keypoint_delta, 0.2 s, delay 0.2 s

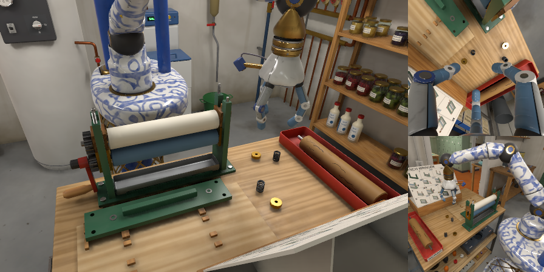R 165 303 550, -2 100 0, 72 1 69, 67, tips 0 -41 146, 36 21 147, -36 21 147. Base. Camera 519, 1 54 84, 100 -2 0

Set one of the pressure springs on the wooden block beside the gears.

R501601500510500492494499507t500499500i500500500m500500500 B500500500
